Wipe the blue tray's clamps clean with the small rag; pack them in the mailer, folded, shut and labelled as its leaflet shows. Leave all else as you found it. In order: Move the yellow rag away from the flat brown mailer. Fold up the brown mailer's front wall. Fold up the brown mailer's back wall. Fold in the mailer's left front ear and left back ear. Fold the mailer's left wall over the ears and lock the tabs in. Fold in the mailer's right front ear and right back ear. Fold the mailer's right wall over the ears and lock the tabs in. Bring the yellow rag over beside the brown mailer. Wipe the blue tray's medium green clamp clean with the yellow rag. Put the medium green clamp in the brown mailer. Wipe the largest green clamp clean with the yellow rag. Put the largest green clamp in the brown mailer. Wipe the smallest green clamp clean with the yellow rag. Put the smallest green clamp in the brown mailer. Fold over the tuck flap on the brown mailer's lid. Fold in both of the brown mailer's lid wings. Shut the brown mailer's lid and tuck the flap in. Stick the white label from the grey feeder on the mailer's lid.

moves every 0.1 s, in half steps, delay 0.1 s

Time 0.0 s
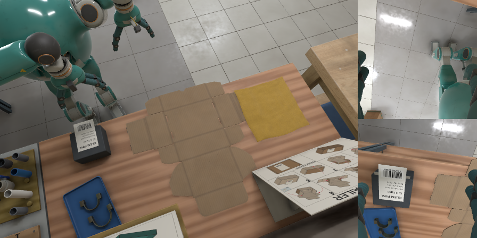C569 R421661334499600500586500552126t500425646i512574647m488574647e352614308 L458661395501600500415500448126t500575645i512426647m488426647e463612468

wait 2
B500503499
B500505499
B499508498
B499511498
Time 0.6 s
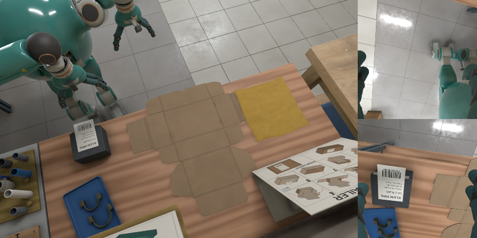C569 R422661334499600500586500551126t500425646i512574647m488574647e353614309 L459661395501600499414500448126t500575645i512426647m488426647e464612469

B499513497
B499515496
B499517495
B499520495
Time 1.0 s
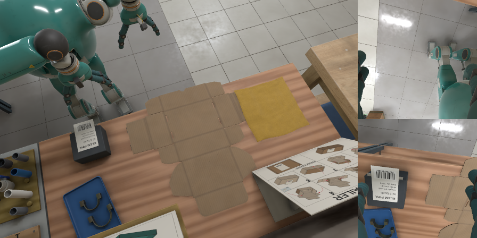C569 R426661337499600500586500550126t500425646i512574647m488574647e357614312 L463661398501600500414500449126t500575645i512426647m488426647e469612471

B499522495
B498524494
B498526494
B498528493
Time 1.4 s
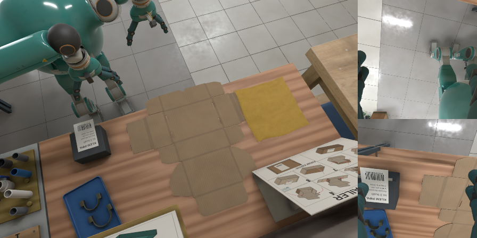C569 R433661341499600500587500549126t500425646i512574647m488574647e363614317 L471661401501600500413500451126t500575645i512426647m488426647e478612474

B498530493
B498532492
B498533492
B498534491
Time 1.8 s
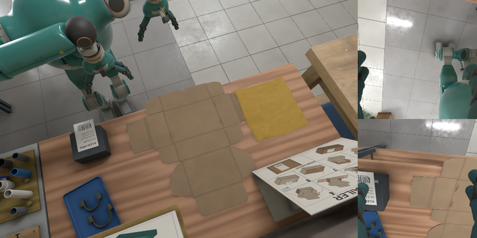C569 R442661347499600500588500547126t500425646i512574647m488574647e371614325 L482661406501600499412500453126t500575645i512426647m488426647e490612479

B498535491
B498537491
B497538491
B497538491
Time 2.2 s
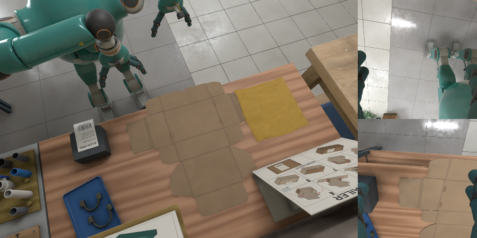C569 R454661354499600500590500544126t500425646i512574647m488574647e382614333 L495661412501600499411500455126t500575645i512426647m488426647e504612484

B498539491
B498539490
B498539490
B497540490
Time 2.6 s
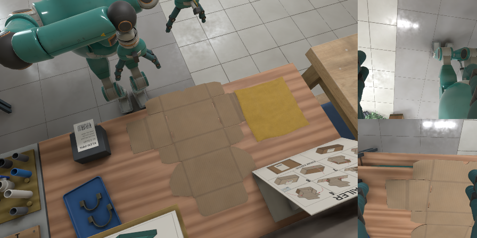C569 R468661361499600500591500541126t500425646i512574647m488574647e396614344 L511661418501600499409500458126t500575645i512426647m488426647e524612490

B497540490
B498539490
B498538491
B498538491
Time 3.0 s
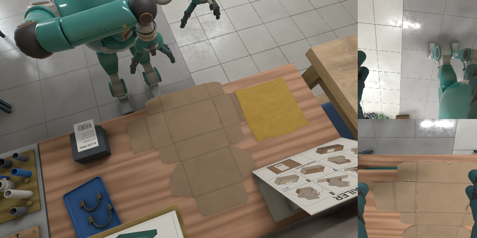C569 R479661367499600500592500539126t500425646i512574647m488574647e405614350 L523661422500600499408500460126t500575645i512426647m488426647e537612494

B497538491
B497537491
B498535491
B498534491
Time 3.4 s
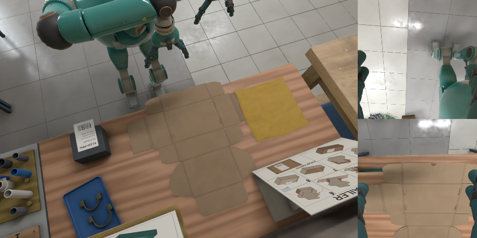C569 R491661373499600500593500537126t500425646i512574647m488574647e417614358 L537661427500600499407500463126t500575645i512426647m488426647e553612498

B498533492
B498532493
B498530493
B498528493
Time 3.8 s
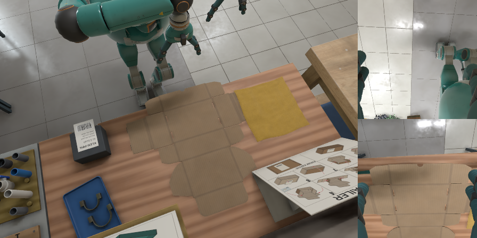C569 R503661378499600500594500534126t500425646i512574647m488574647e430614366 L550661431500600499406500465126t500575645i512426647m488426647e570612502

B498526493
B499524494
B499522495
B499520495
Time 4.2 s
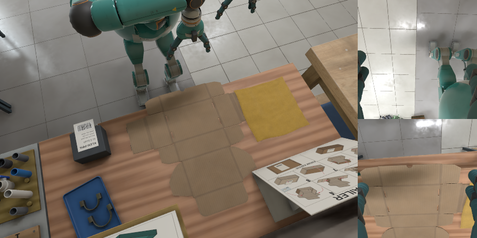C569 R510661381499600500595500532126t500425646i512574647m488574647e437614370 L558661433500600499406500467126t500575645i512426647m488426647e578612503

B498518495
B499515496
B499513497
B499510498
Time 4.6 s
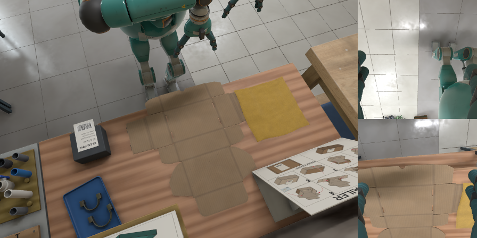C569 R516661383499600500595500531126t500425646i512574647m488574647e442614373 L565661435500600499405500468126t500575645i512426647m488426647e586612505

B499508498
B500505499
B500503499
hold
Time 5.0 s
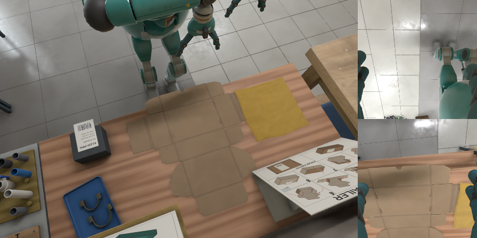C569 R518661384499600500595500531126t500425646i512574647m488574647e445614375 L567661435500600499405500469126t500575645i512426647m488426647e589612506

hold
hold
hold
L505500496498496501500
L508500489495488503500e512514497
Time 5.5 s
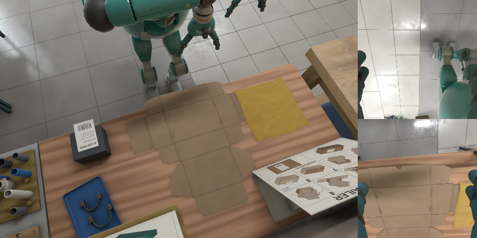C569 R518661384499600500595500531126t500425646i512574647m488574647e445614375 L568661435500600499405500468126t500575645i512426647m488426647e590612506

L514500482493482504500e523524493
L521500474491476504500e530530488
L525500465487468506500e534538483
L526504458486462509500e540544476
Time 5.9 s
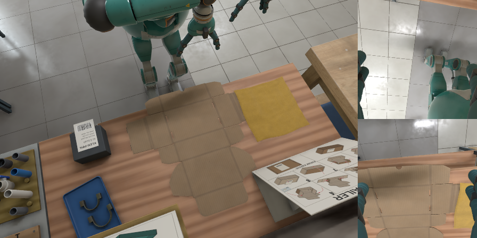C569 R518661384499600500595500531126t500425646i512574647m488574647e445614375 L571660430498600493411495454126t500575645i512426647m488426647e594617504

L526504449486456509500e541546466
L525504441487452511500e541548456
L520506432488452512500e540550445
L514504424488450512500e536546433
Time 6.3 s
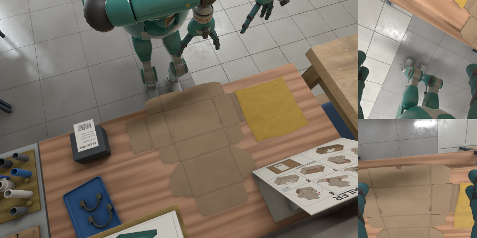C569 R518661384499600500595500531126t500425646i512574647m488574647e445614375 L577661418494598481433482428126t500575645i512426647m488426647e602627497

L506502417490448512500
L499500411490448512500e520528417
L492500410491448509500e512518414
L483492410490450507500e504510411
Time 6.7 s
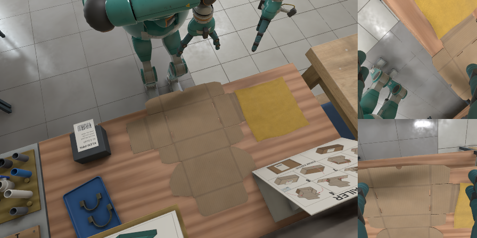C569 R518661384499600500595500531126t500425646i512574647m488574647e445614375 L577661397494595471471470409126t500575645i512426647m488426647e609636475

L475488412491452504500e495498411
L471484418490454503500e487488419
L469480426487458502500e481484425
L468480433487462500500e478482433
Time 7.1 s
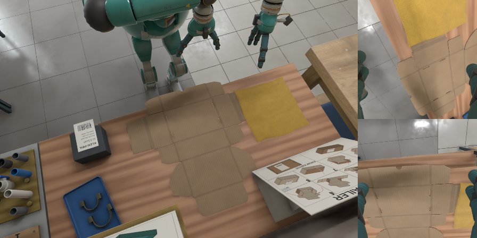C569 R518661384499600500595500531126t500425646i512574647m488574647e445614375 L572658380502593464501464407126t500575645i512426647m488426647e608636460

L469478442488468499500e476478441
L471478454488472499500e477478453
L476482465488478499500e481482465
L482486473490484498500e486488476
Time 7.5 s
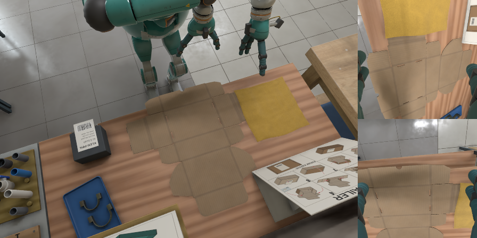C569 R518661384499600500595500531126t500425646i512574647m488574647e445614375 L566653368511590458522456413126t500575645i512426647m488426647e603631447

L489492483495490498500e490492485
L495496494
hold
hold
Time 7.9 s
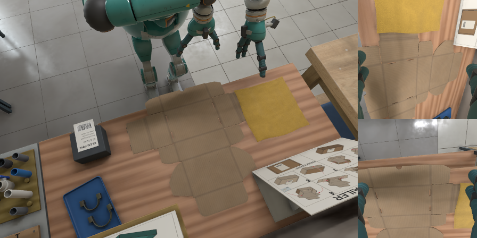C569 R518661384499600500595500531126t500425646i512574647m488574647e445614375 L564652365515588455527453416126t500575645i512426647m488426647e600629443

L500500500
hold
R502500495499500498500
R505502487495498494500
R509504478493498490500
R512504470491496486500
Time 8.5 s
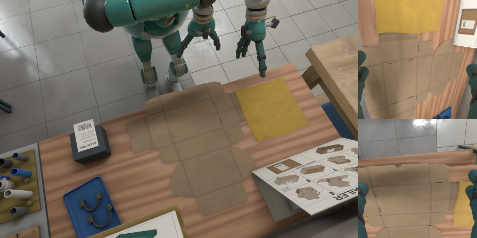C569 R519661383502600499595499531126t500425646i512574647m488574647e445614375 L564652365515588455527453416126t500575645i512426647m488426647e600629443

R516504461488494484500e481500494
R518502451483494479500e474498493
R519498444478492477500e471502490
R519496438474490475500e465504488
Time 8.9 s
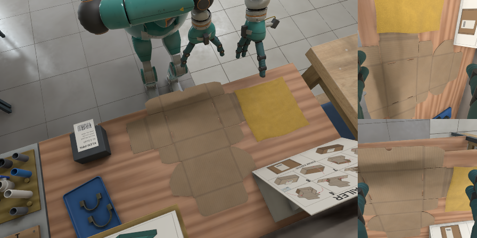C569 R522662374514598490593490535126t500425646i512574647m488574647e441614373 L564652365515588455527453416126t500575645i512426647m488426647e600629443

R520492432471486472500e461504488
R520484428468482471500e456506488
R520478426464480471500e454506489
R516472428459476471500e450508489
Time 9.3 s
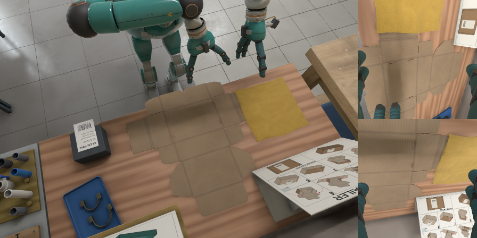C569 R527660359535589472586481548126t500425646i512574647m488574647e433616371 L564652365515588455527453416126t500575645i512426647m488426647e600629443

R513464431455472471500e446510489
R508458438450468471500e442512490
R505450451445464474500e438512492
R501448466442462477500e440512496
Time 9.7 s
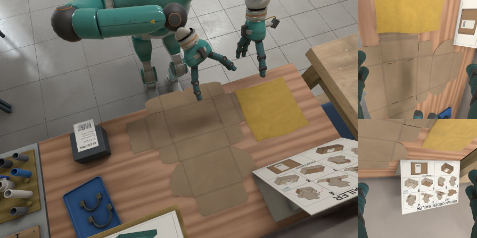C569 R531652343560566456569484571126t500425646i512574647m488574647e421618368 L564652365515588455527453416126t500575645i512426647m488426647e600629443

R498446483442460477500e439514498
R494446501440458478500e438514501
R490446520441456480500e439514503
R488448544444454481500e444514505
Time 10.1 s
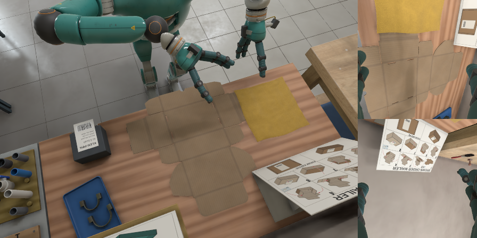C569 R531639339583533455543511589126t500425646i512574647m488574647e408620368 L564652365515588455527453416126t500575645i512426647m488426647e600629443

R487454560448452481500e449516505
R485458574454450483500e456514506
R481466585460448486500e463512507
R479476588467448492500e471512505
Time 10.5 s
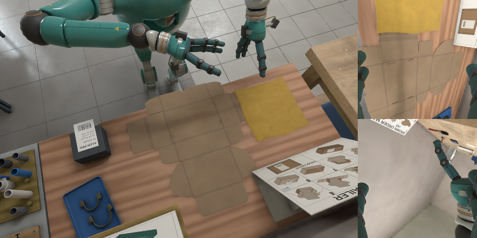C569 R528628352598507481514543589126t500425646i512574647m488574647e397623370 L564652365515588455527453416126t500575645i512426647m488426647e600629443

R475490590472450498500
R472504585477452507500e484506503
R469518573481456516500e490504503
R465532560484462526500e492504502
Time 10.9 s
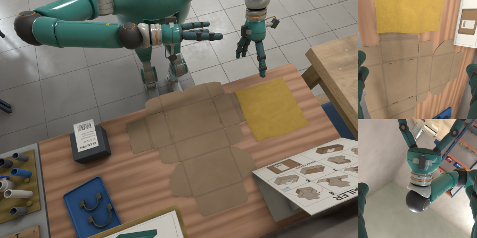C569 R523625373598506517483561577126t500425646i512574647m488574647e391625371 L564652365515588455527453416126t500575645i512426647m488426647e600629443

R460544542484470535500e492502502
R457556521483480542500e496500502
R454562502483488546500e497504499
R451564482481498547500e496500502
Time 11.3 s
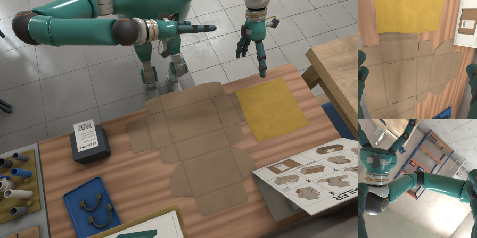C569 R514635383587532537451561562126t500425646i512574647m488574647e390625371 L564652365515588455527453416126t500575645i512426647m488426647e600629443

R448562463481508547500e496500502
R447556450481516547500e498500501
R445548438480524545500e498500501
R443538430479530544500e500500500
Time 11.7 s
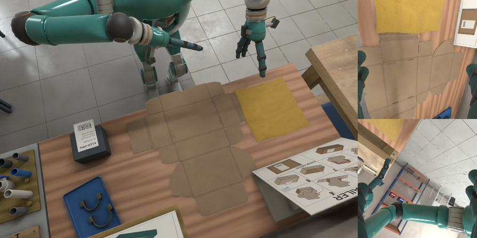C569 R502649375571565527434548557126t500425646i512574647m488574647e389626372 L564652365515588455527453416126t500575645i512426647m488426647e600629443

R441528424479534539500e498500501
R441518424479538535500e498500501
R442510426479540530500e500500500
R443502430479542526500e501496502
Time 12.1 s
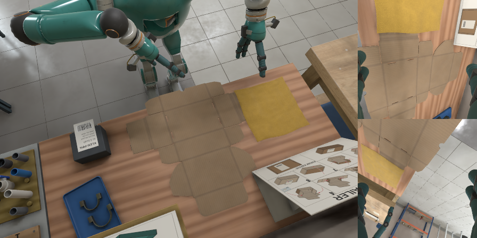C569 R489657359551586499437538567126t500425646i512574647m488574647e388626372 L564652365515588455527453416126t500575645i512426647m488426647e600629443

R443496434481540520500e497496504
R447490441482538518500e496498502
R451486450483536515500
R457486458486532511500e500500500
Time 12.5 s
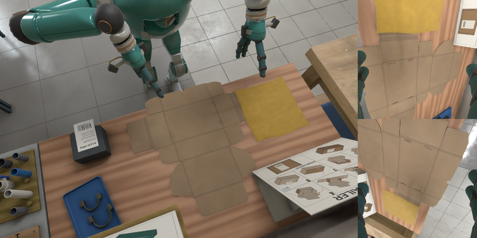C569 R476656343532591474453540579126t500425646i512574647m488574647e387626372 L564652365515588455527453416126t500575645i512426647m488426647e600629443

R463488465488528508500e499506498
R468488471489524505500e500502500
R474490479491518504500
R482492486493512504500
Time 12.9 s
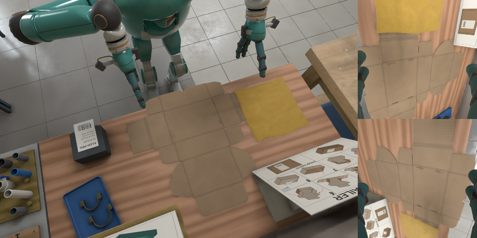C569 R467653335519589459468545584126t500425646i512574647m488574647e387626373 L564652365515588455527453416126t500575645i512426647m488426647e600629443

R489494492496508502500
R496498497
hold
hold
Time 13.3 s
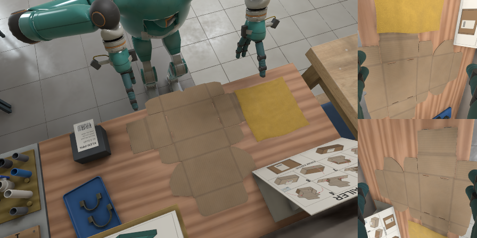C569 R464652333515588456473547584126t500425646i512574647m488574647e386626373 L564652365515588455527453416126t500575645i512426647m488426647e600629443

R515514495504502500500t500507500i500494500m500494500 L513516496504500503500t500493500i500507500m500507500
R531530487513506498500t500512500i500488500m500488500 L529532490509498505500t500488500i500512500m500512500
R552548479518510496500t500511500i500489500m500489500 L545552483516498506500t500489500i500511500m500511500
R566562475523512493500t500509499i500490499m500490499 L557566479519498506500t500491500i500511500m500511500
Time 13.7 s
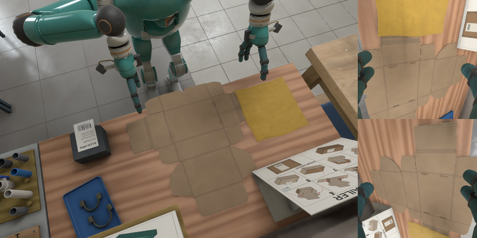C569 R470658330515591462477540589110t500436646i512563647m488563647e393627369 L569658363513592462529460413110t500564646i512437647m488437647e601632443

R573570471527512491500t500507500i500489500m500489500 L562576476521498507500t500493500i500511500m500511500
R576572469527514491500t500506500i500489500m500489500 L566578477522498509500t500494500i500510500m500510500
R575574468527514491500t500506500i500488500m500488500 L566580475522498509500t500494500i500504500m500504500
R576574469529514490500t500506500i500489500m500489500 L566580475523498506500i500499500m500499500e491526469
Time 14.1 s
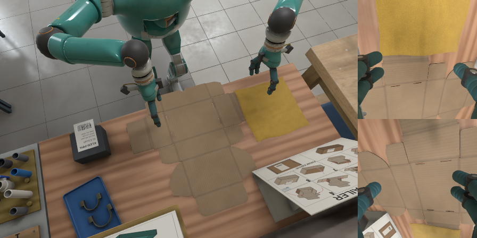C569 R485672325517596478488524596091t500443646i512551647m488551647e405632364 L581673359507597476532475409092t500557646i512448647m488448647e602637441

R576574469529514490500t500507500i500489500m500489500 L566580477523498506500t500497501i500506500m500506500e486522462
R575572470527512491500t500508500i500488500m500488500 L566578477521498507500t500501500i500502500m500502500
R566572472523512493500t500509500i500488500m500488500 L560576477519498506500t500498500
R557568476519510493500t500509500i500489500m500489500 L549570483516498506500t500485499i500510500m500510500
